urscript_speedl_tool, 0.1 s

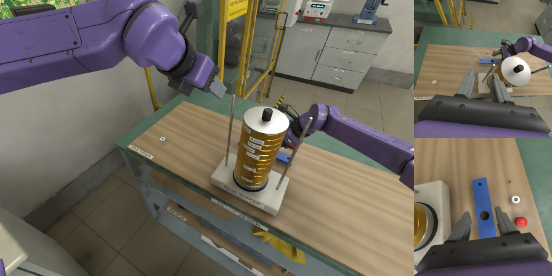R 237 513 505, -49 82 30, 51 0 86, 55. L 12 215 390, 46 71 54, 76 0 -65, 38. Base. Camera 1434, 0 69 72, 100 0 0

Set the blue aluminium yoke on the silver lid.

speedl(in_tool([-0.026, 0.001, 0.019, 0.00, 0.00, 0.00]), a=5) # right
rq_move(106) # right
speedl(in_tool([0.000, 0.000, 0.000, 0.00, 0.00, 0.00]), a=5) # left
rq_move(153) # left
set_base([0.000, 0.000, 0.00])
